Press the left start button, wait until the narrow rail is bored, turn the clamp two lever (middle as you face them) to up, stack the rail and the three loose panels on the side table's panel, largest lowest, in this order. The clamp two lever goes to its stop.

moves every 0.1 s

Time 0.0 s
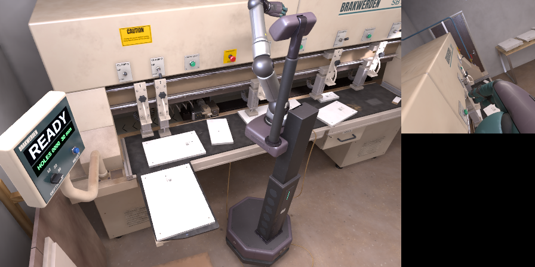C540 R607613662511547588599494491096t515488623i521606624m504606625r487607622l472604602e579644545

R502500500
B496503502
B487511506
B474521511
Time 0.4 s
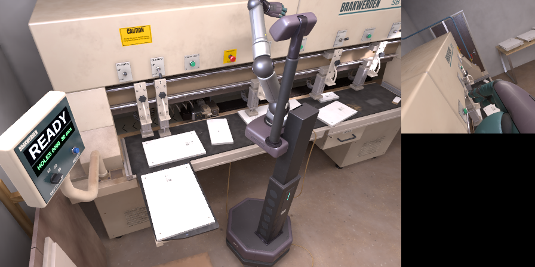C540 R607614661511547588599493491096t515488623i521606624m504606625r487607622l472604602e579644542

B463529515
B457534517
B458534517
B464529515
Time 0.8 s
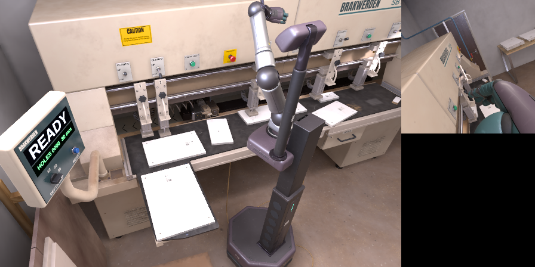C540 R601613632506546588600493497096t515488623i521606624m504606625r487607622l472604602e580644518

B473521511
B486511506
hold
hold
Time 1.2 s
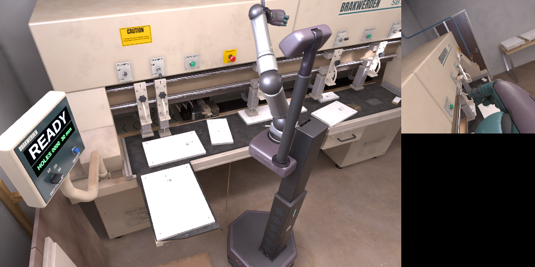C540 R600613626505547588600494498096t515488623i521606624m504606625r487607622l472604602e581644508

hold
hold
hold
R502499498
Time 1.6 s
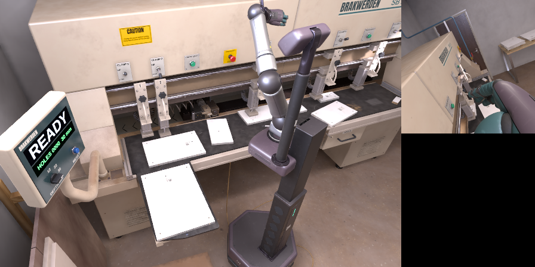C540 R600613626505547588600493498096t515488623i521606624m504606625r487607622l472604602e581644509

hold
hold
hold
hold
hold
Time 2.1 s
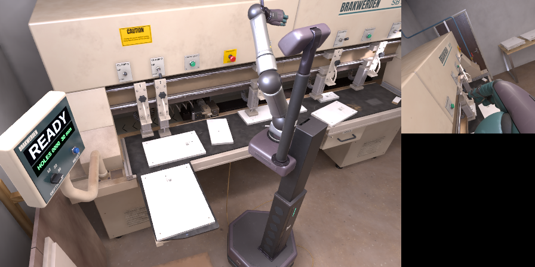C540 R600613626505547588600493498096t515488623i521606624m504606625r487607622l472604602e581644508

R502502501
R503506501e500506500
R503513501e500513500
R502521500e500521500
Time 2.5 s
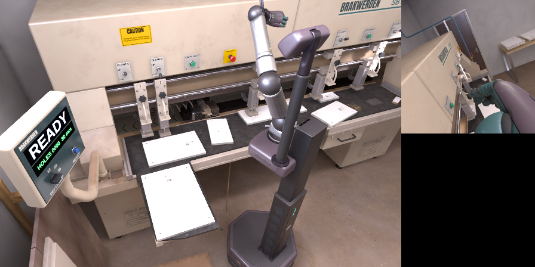C540 R600616626505547588600493498096t515488623i521606624m504606625r487607622l472604602e581645508

R502528500e499527499
R502533500e498530498
R502532501e499530498
R502531501e499529499
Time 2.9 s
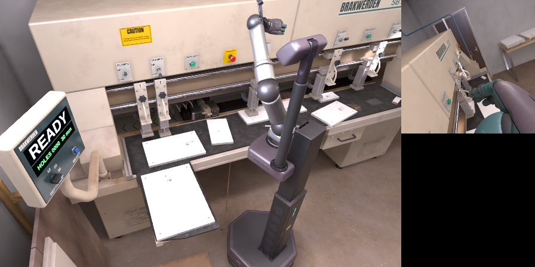C540 R600626626505547588600493498096t515488623i521606624m504606625r487607622l472604602e580654508

R502529501e500528500
R502529500e500528500
R502528500e500528500
R502527500e500528501
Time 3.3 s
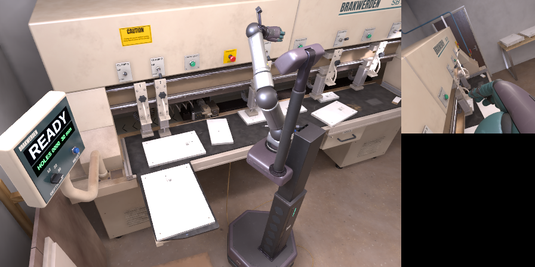C540 R600635626505547588600493498096t515488623i521606624m504606625r487607622l472604602e580663508

R502528501e500528501
R502527501e500528501
R502528501e500528500
R502527501e500528500
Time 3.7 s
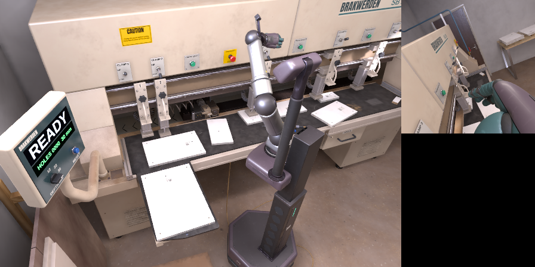C540 R600644626505547588600493498096t515488623i521606624m504606625r487607622l472604602e580672508

R502528500e500528500
R502527500e501528500
R502524500e502527502
R502517501e502522503
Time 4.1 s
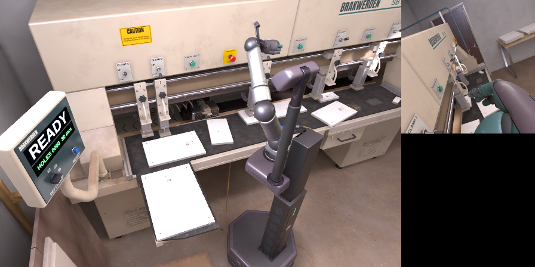C540 R600652626505547588600493498096t515488623i521606624m504606625r487607622l472604602e580681508

R503510501
hold
hold
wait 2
R500499501499499500500
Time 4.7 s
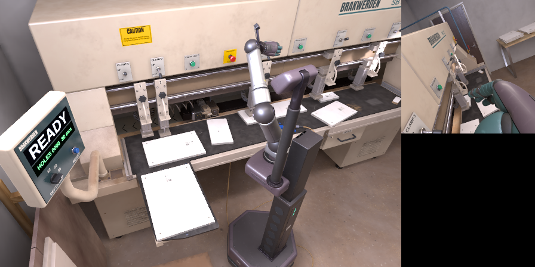C540 R600654626505547588600493498096t515488623i521606624m504606625r487607622l472604602e581684508

R493492503494495498500
R484485505488491495500
R476481507483487493500
R470480507482485492500
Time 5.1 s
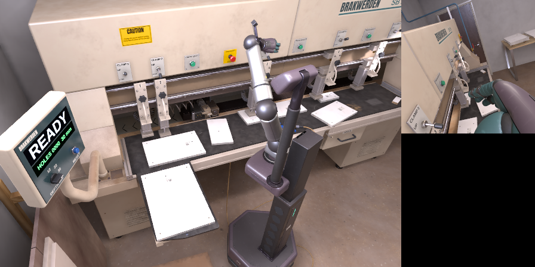C540 R595651627501555583599489507096t515488623i521606624m504606625r487607622l472604602e584681513

R464483505482483493500
R459485503483481493500
R455489500484480494500
R451492498485479495500
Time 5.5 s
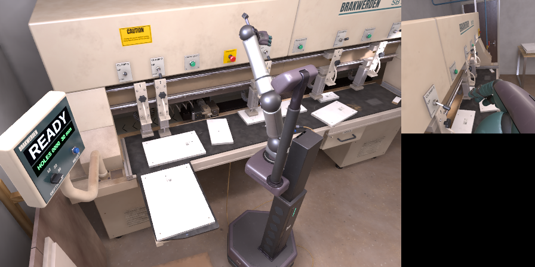C540 R584647628493569572596484525096t515488623i521606624m504606625r487607622l472604602e589676523

R447496496487478495500
R444499494488477496500
R441502492490476496500
R439505490491475497500
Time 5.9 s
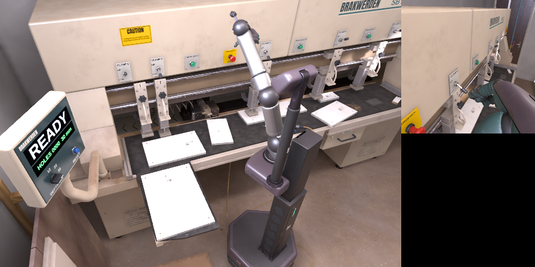C540 R564646625480580556584484552096t515488623i521606624m504606625r487607622l472604602e588676531

R438508488492474497500
R437511487494474497500
R437514485495474498500
R437516484497474498500
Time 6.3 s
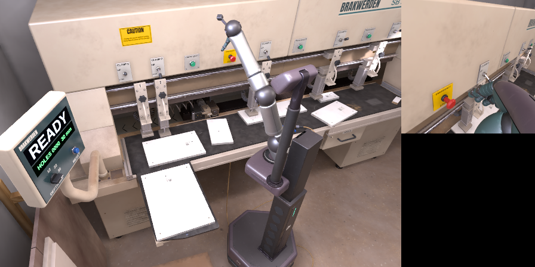C540 R543649620469585543565486574096t515488623i521606624m504606625r487607622l472604602e584677534

R438517482498474499500
R439519481500473499500
R440521480501473500500
R441522479502474500500
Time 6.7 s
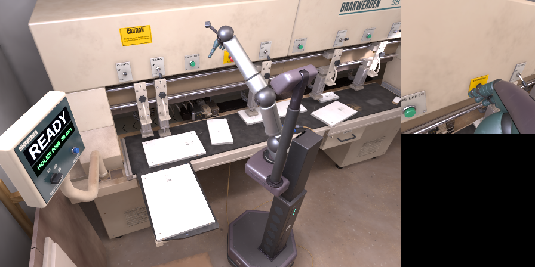C540 R522656613460586532541486590096t515488623i521606624m504606625r487607622l472604602e585677531

R442524478503474500500
R444525478504474500500
R445526478505474500500
R448526478506474501500
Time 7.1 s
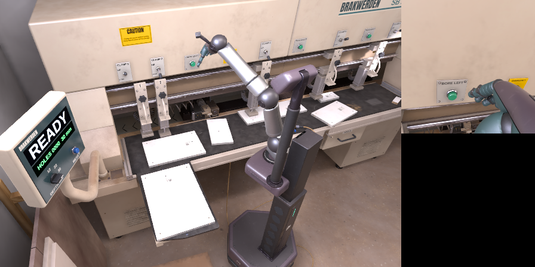C540 R503664606453585522514482597096t515488623i521606624m504606625r487607622l472604602e588676528

R450527478508475501500
R451527478509475502500
R454528478509476502500
R456529479510476502500
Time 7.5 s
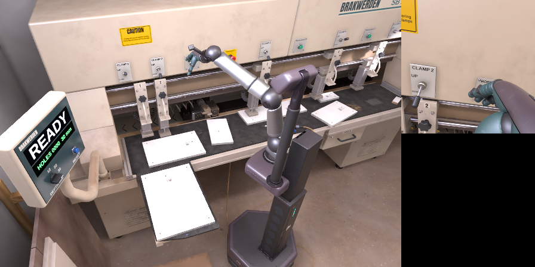C540 R486672598447583516487474596096t515488623i521606624m504606625r487607622l472604602e591675526

R458530479510476502500
R460530480511476503500
R462530480512477503500
R465531481513477504500
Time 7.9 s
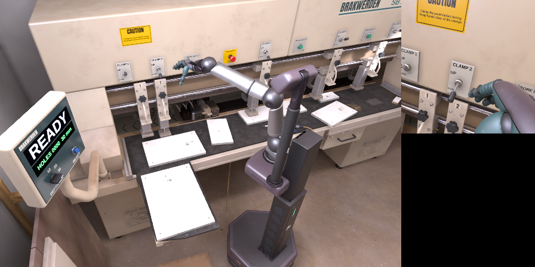C540 R473682591441580510463463585096t515488623i521606624m504606625r487607622l472604602e593675526

R468532483514478504500
R470532484515479505500
R473533486517480506500
R475534487518481506500
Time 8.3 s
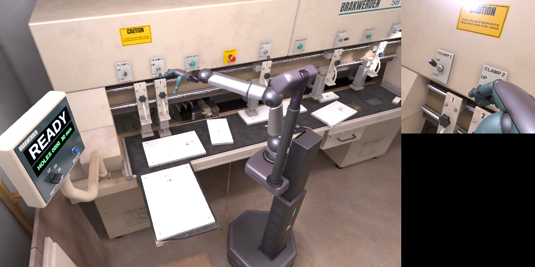C540 R462692585435576508447448567096t515488623i521606624m504606625r487607622l472604602e592674529

R478536490519483507500
R481536493520486507500
R486536496521489508500
R490536499522492509500
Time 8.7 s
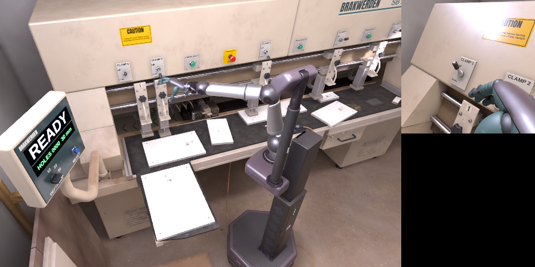C540 R455702582429570511442434547096t515488623i521606624m504606625r487607622l472604602e590675535

R494535503523496510500e479508501
R497534507523500511500
R500531512522505511500
R503528515521510510500
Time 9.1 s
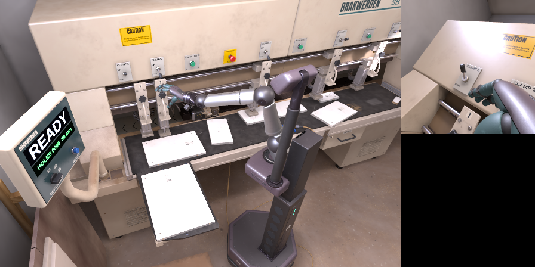C540 R452715585421555526450417524096t515488623i521606624m504606625r487607622l472604602e583678534

R505525518520514510500
R506522519518516510500
R507519520517518510500
R506517521516520510500
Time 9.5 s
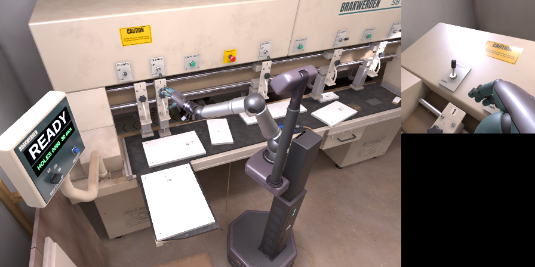C540 R452721590421541545461409514096t515488623i521606624m504606625r487607622l472604602e571684527

R506516521515521509500
R505514520513521508500
R504510514509515506500
hold
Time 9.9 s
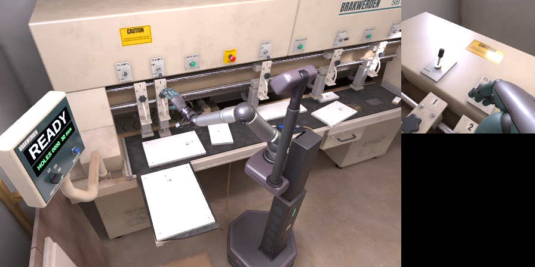C540 R454726598431523569474404506096t515488623i521606624m504606625r487607622l472604602e560694521

R503501503
hold
hold
hold
hold
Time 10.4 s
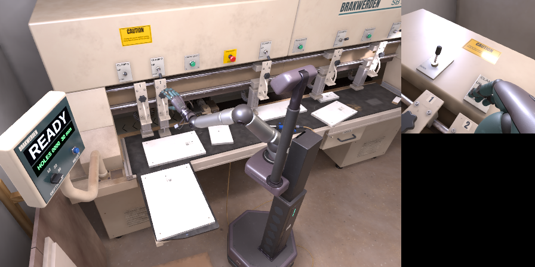C540 R454726599433521571476403505096t515488623i521606624m504606625r487607622l472604602e559695521

hold
R503498500
hold
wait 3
R495492515
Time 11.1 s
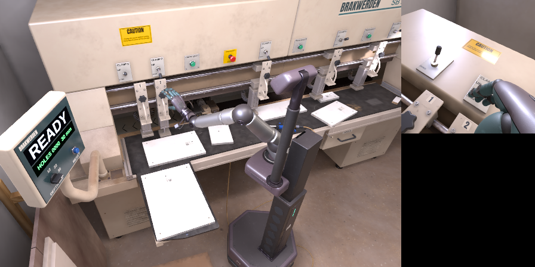C540 R454726599433521571476403505096t515488623i521606624m504606625r487607622l472604602e559695521

R489485530500501500500
R486478536
R488474532
R493469520
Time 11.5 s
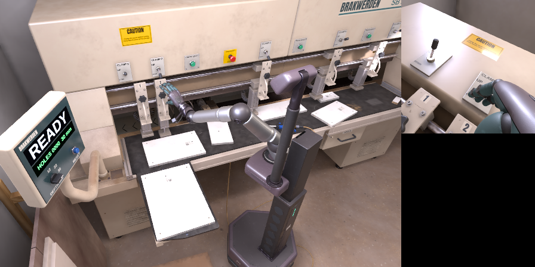C540 R450721609433521572475403506096t515488623i521606624m504606625r487607622l472604602e556696526

R498466510
R501464504
R502463501
R502460502m499509499e510491499
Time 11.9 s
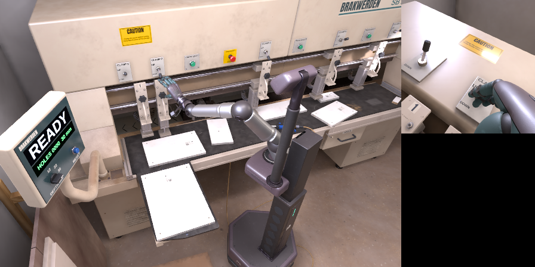C540 R449712611433522571475403506095t515488623i521606624m505591626r487605622l472604602e559693527

R502459502m498519498
R503466503m498527498
R504476503m497539497
R508494498m497544497
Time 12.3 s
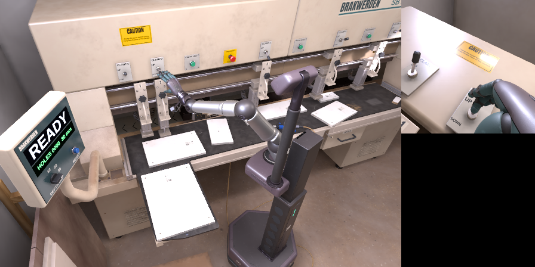C540 R449702608433520571476403505094t515488623i521606624m506588625r487607622l472604602e562691526

R510510491m496538495
R514519476m498511497
R518518467m500496501
R515514474m502486504
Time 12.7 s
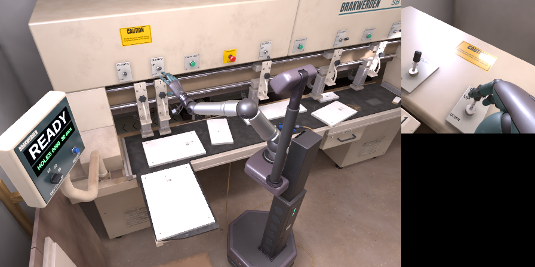C540 R452705606433521572476403506096t515488623i521606624m502622621r487607622l472604602e565689524

Rm502487504
Rm501491502
R502501499
hold
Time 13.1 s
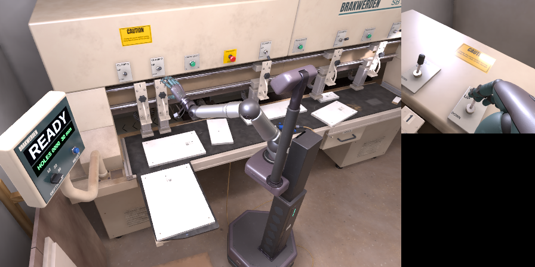C540 R455708601433521572475403506096t515488623i521606624m504607625r487607622l472604602e566688522

hold
hold
hold
R506518505500497493500
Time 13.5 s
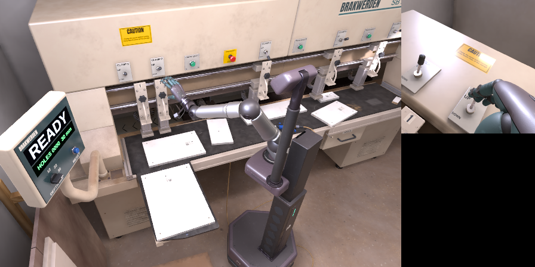C540 R455709601433521571475403506096t515488623i521606624m504606625r487607622l472604602e567688522

R510538510499494486500
R514555515499492480500
R515561517499491478500
R515562516499491477500
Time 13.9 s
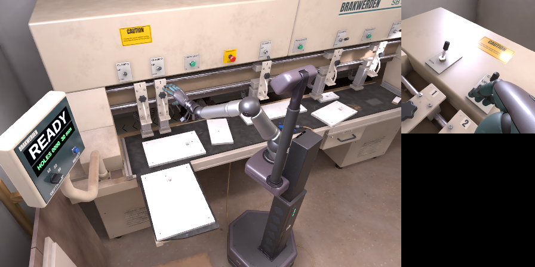C540 R458726605433535566456410503096t515488623i521606624m504606625r487607622l472604602e567687526

R514563516499490476500
R514563516498490476500
R514563516498490476500
R515563516498491476500e490506524
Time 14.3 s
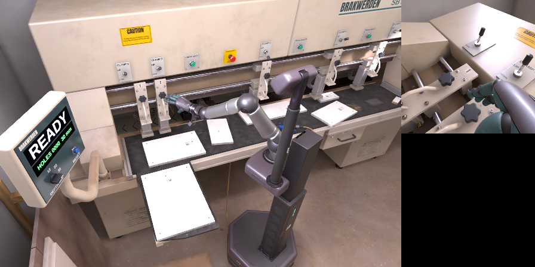C540 R462747610438552559434425497096t515488623i521606624m504606625r487607622l472604602e565687533

R514563516499491476500e488508525
R514563516499490476500e487510527
R513564516499490476500
R513563516498490477500
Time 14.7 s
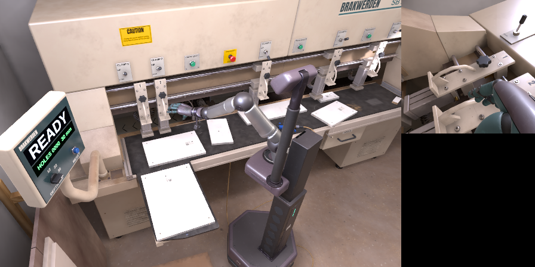C540 R465765614447566553419442491096t515488623i521606624m504606625r487607622l472604602e561690541

R513564516499490476500
R513563516499490477500
R513563516499490476500
R513563516499491476500e483524532
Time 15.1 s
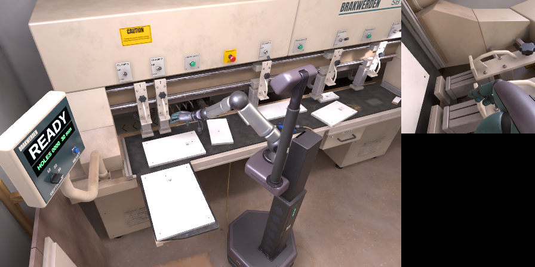C540 R469786619460578548408465481096t515488623i521606624m504606625r487607622l472604602e556695552

R513564516499491476500e482527530
R513564516499491477500e480532528
R512561515499491478500e480534525
R510544511499493484500
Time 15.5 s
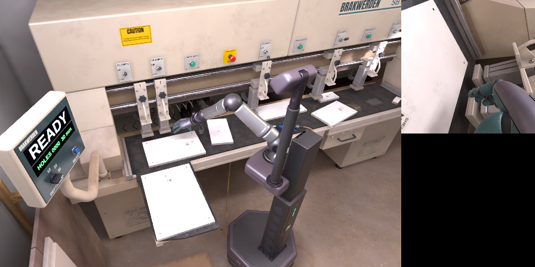C540 R473809625479587544405492471096t515488623i521606624m504606625r487607622l472604602e550704561

R507525506
hold
hold
hold
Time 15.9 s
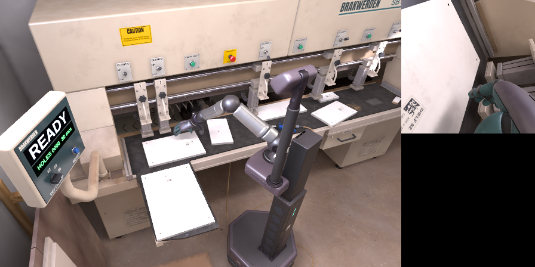C540 R474814626483588543405497469096t515488623i521606624m504606625r487607622l472604602e548708563

R501499500
R500500503
R496504515
R491510529
R488515540
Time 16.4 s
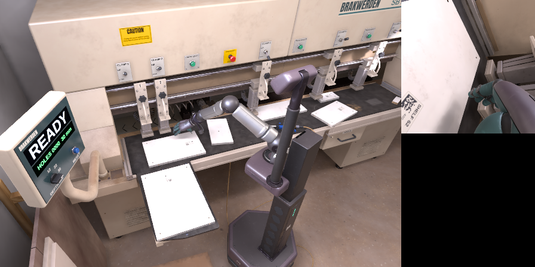C540 R473815629483588543405497469096t515488623i521606624m504606625r487607622l472604602e547711565

R486518544
R487519543
R488520538
R492525527
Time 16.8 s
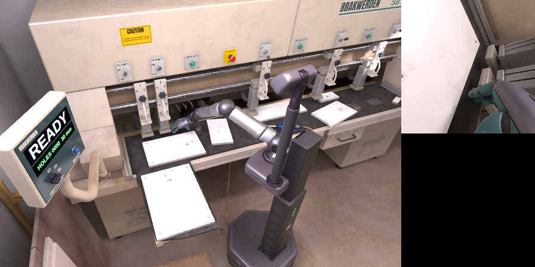C540 R468821643483589543405497469096t515488623i521606624m505605625r487607622l472604602e543723574

R496528514
R502523496
R508513483500501500500m500502500
R513504475500502500500
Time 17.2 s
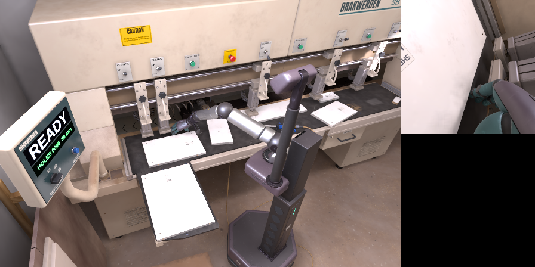C540 R467829645483588543405497469096t514488623i521606624m504606625r487607622l472604602e542729577

R515500472500503500500
R517500470500505500500t503500500
R517500471500505500500
R516500475500506500500i502500500
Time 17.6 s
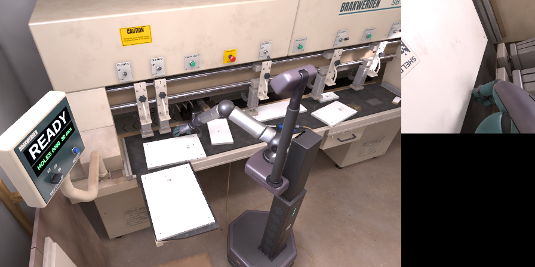C540 R472829636484588544404496473096t514488623i520606624m504607625r487607622l472604602e543722572

R514500479500505499500t502499500
R509500485
R506499493
R501497503i502500500
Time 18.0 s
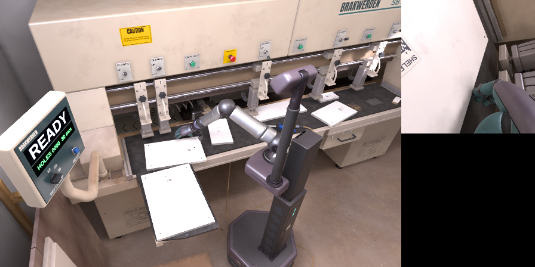C540 R475829631487588545403497478096t515487623i520606624m504607625r487607622l472604602e544718569

R500493508500500500500
R503483500i502500500
R508473485t499500500
R512466471i499500500
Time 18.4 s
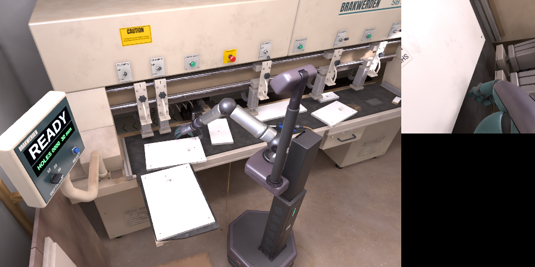C540 R475825631487589545403497478096t516487623i522606624m504607625r487607622l472604602e545715568

R514463464
R515463463
R514465465
R511475474m500499500
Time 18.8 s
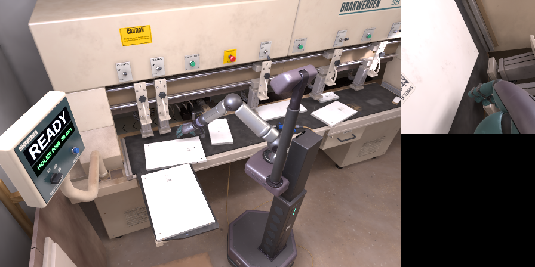C540 R480814620487588545403497478096t515487623i521606624m504607625r487607622l472604602e551703560

hold
hold
hold
hold
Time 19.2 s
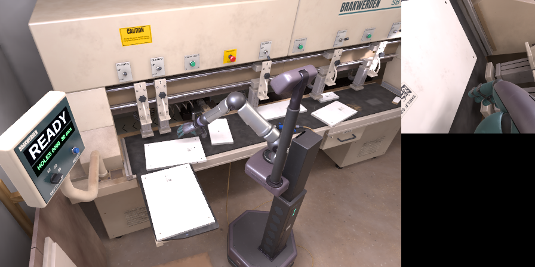C540 R481810617487588545403497478096t515487623i521606624m504606625r487607622l472604602e554699557

R522500497500504500500e502494490
R543501494500508499500e506489482
R561502492500511498500
R567503491500512498500
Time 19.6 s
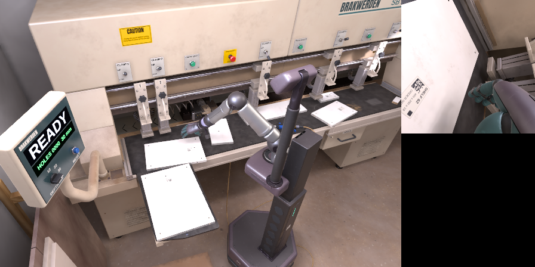C540 R488811616490589545402498482096t515487623i521606624m504606625r487607622l472604602e555697553

R569504491500512498500
R569504491500512498500
R569504491500512497500
R570504491500512497500
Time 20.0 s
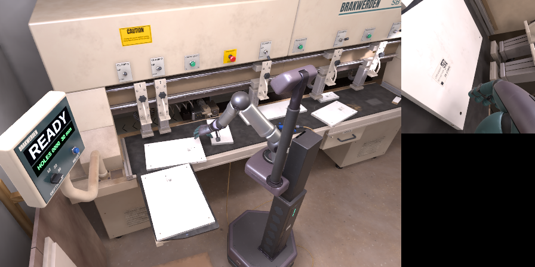C540 R513812613499589546400500497096t515487623i521606624m504606625r487607622l472604602e559692547

R569504491500512497500e504494483
R566504492500512498500e502496485
R548503494500509498500e501498490
R528501497e501499495
